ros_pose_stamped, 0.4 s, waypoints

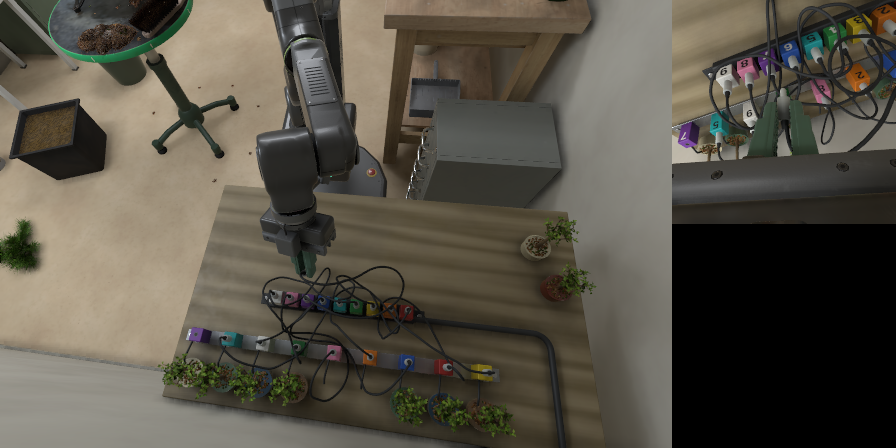R 621 109 161, 40 5 -91, 22 96 15, 11. Base. Camera 785 221 740, -40 -11 -91, -11 99 -7
pose: {position: {x: 0.6206, y: 0.1087, z: 0.1613}, orientation: {x: 0.123, y: 0.971, z: 0.051, w: 0.201}}
gripper: {position: 0.0107}
base: {forward: 0.0000, left: 0.0000, turn_left: 0.000}

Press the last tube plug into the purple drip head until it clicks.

pose: {position: {x: 0.6804, y: -0.0204, z: 0.1684}, orientation: {x: 0.058, y: 0.949, z: 0.022, w: 0.308}}
gripper: {position: 0.0004}
base: {forward: -0.0001, left: 0.0000, turn_left: 0.000}
